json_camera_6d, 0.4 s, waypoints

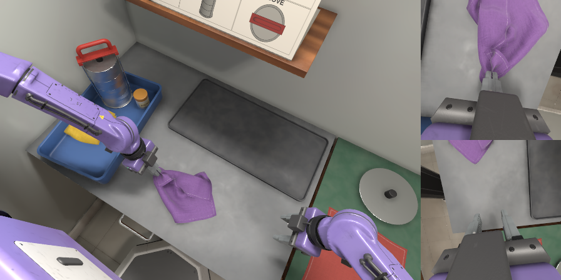R 192 233 648, -34 27 90, 47 -78 42, 46. L -178 100 799, 27 56 79, -42 80 -43, 2. Base. Camera 798, 4 -45 -89
{"right": {"position": [0.192, 0.233, 0.648], "rotation": [-0.815, -0.562, -0.142, 0.466, -0.781, 0.416], "gripper": 0.046}, "left": {"position": [-0.178, 0.100, 0.799], "rotation": [0.868, 0.214, -0.448, -0.418, 0.802, -0.426], "gripper": 0.002}, "base": [0.000, 0.000, 0.000]}

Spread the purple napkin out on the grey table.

{"right": {"position": [0.192, 0.233, 0.648], "rotation": [-0.815, -0.563, -0.142, 0.466, -0.780, 0.416], "gripper": 0.046}, "left": {"position": [-0.178, 0.100, 0.799], "rotation": [0.868, 0.215, -0.448, -0.418, 0.802, -0.426], "gripper": 0.038}, "base": [0.000, 0.000, 0.000]}
